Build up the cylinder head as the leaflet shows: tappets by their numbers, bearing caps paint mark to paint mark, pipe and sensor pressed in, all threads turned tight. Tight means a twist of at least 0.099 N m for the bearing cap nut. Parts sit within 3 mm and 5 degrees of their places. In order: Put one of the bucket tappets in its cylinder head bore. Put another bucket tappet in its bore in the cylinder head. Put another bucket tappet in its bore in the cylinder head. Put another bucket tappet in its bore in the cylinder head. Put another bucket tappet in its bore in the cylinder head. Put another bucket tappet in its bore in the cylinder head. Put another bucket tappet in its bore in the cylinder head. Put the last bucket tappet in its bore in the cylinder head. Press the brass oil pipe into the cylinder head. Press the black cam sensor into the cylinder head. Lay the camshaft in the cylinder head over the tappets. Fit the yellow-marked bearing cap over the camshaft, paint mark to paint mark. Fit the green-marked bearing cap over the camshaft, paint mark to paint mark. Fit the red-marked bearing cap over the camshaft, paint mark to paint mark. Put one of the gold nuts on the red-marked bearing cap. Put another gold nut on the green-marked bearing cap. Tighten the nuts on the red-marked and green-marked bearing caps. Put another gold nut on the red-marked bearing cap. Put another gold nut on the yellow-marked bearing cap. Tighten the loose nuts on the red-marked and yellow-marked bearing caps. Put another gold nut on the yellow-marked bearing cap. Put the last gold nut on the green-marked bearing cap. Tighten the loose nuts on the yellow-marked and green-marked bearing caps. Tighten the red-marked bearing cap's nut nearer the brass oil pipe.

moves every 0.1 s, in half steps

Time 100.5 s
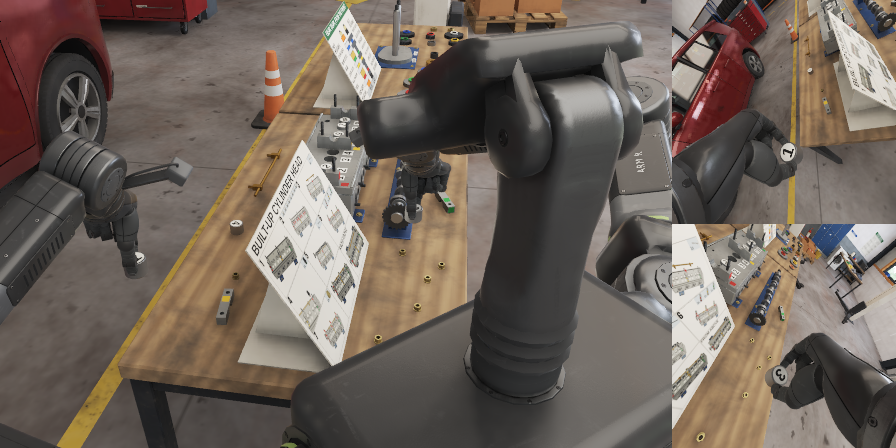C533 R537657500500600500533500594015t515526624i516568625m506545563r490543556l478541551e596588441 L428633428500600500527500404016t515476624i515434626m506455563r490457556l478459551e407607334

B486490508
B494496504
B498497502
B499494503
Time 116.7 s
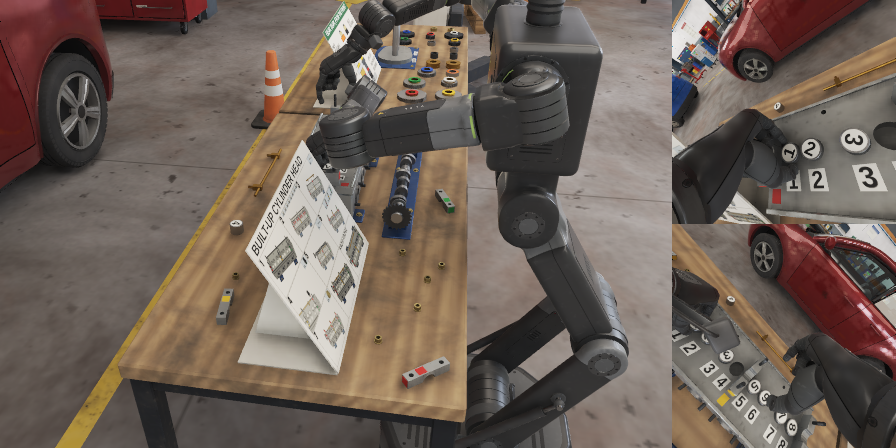C533 R498657635499600500401499488040t515509625i515584625m506544574r490540566l479539559e588595679 L490685587500600500599500516023t515480624i514429625m506455563r490457556l478458551e505627512

Lt501494500i499496501
Lt501494500i500496501
Li500495501
Lt500498499
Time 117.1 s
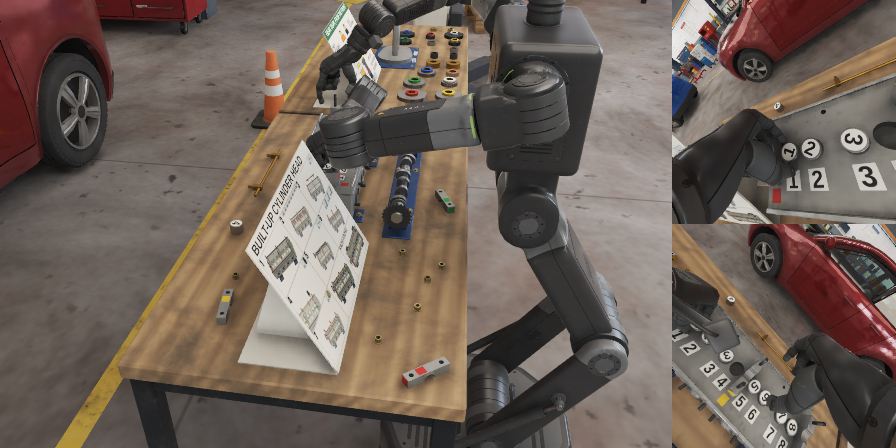C533 R498657635499600500401499488040t515509625i515584625m506544574r490540566l479539559e588595679 L490685587500600500599500516020t515476625i514426626m506455563r490457556l478458551e505627512

L500496497t500502499i499495500
L500480497t500506499
L498458496t500506499i499497499
L499438494500504500500t499502500i499500499
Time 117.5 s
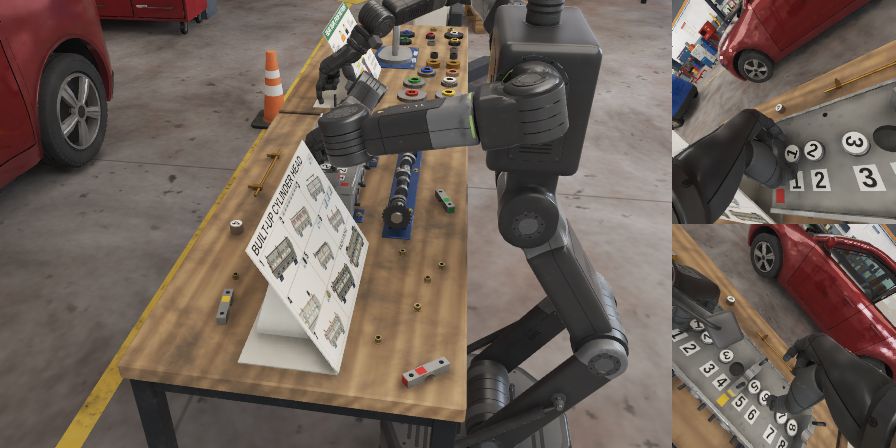C533 R498657635499600500401499488040t515509625i515584625m506544574r490540566l479539559e588595679 L489681587500600500599500516026t515480623i514424626m506455563r490457556l478458551e504625512

L500424490500510500500t500498501i500502500
L499410482500518500500i500504500
L497404472500522500500t500499500i503502500e479440460
L494406459500526500500e480444445
